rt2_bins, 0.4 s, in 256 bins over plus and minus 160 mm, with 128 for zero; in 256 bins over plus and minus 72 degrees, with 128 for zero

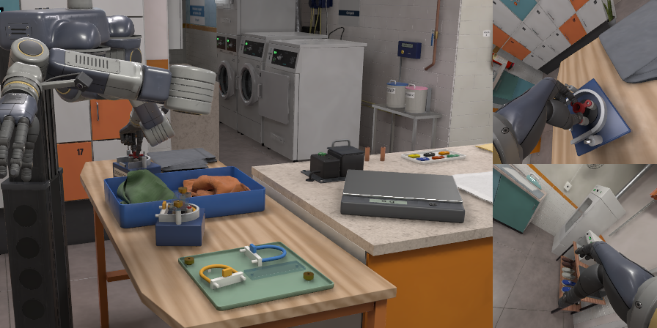R 83 -627 425, 0 -34 -94, 14 -93 34, 96, tips 15 -12 123, 21 106 124, 4 106 125, -13 107 122, -28 104 102. L 14 764 118, 0 0 -100, 58 -82 0, 10, tips 14 -30 125, 15 -66 125, 7 -44 67, -10 -42 60, -22 -41 54. Base. Camera 451 -1596 699, 0 97 -26, 100 1 1

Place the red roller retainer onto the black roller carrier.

0 128 128 128 128 128 128 0 128 128 128 128 128 128 128 128 128 128 128 128 128 128 128 128 128 124 128 128 128 255 128 128 128 128 128 128 128 128 129 128 128 128 128 128 128 128 128 128
